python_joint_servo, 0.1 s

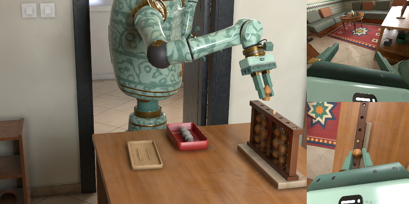R joints 45 64 -24 95 85 -113 -88, 517 -536 233, 33 -31 -89, -69 -73 0, 26. L joints -17 112 -72 118 39 90 126, 238 429 168, 79 -53 -31, -61 -73 -30, 110. Torso joints 339. Base. Camera 502 -2012 633, -22 93 -29, 97 23 0
right.servo_j([0.788, 1.125, -0.420, 1.653, 1.490, -1.980, -1.542])
right.gripper.move(0.026)
left.servo_j([-0.293, 1.962, -1.256, 2.051, 0.681, 1.563, 2.191])
left.gripper.move(0.110)
torso.move(0.339)
base.move(0.000, 0.000, 0.000)

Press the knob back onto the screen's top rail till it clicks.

right.servo_j([0.786, 1.130, -0.406, 1.609, 1.468, -1.935, -1.624])
right.gripper.move(0.000)
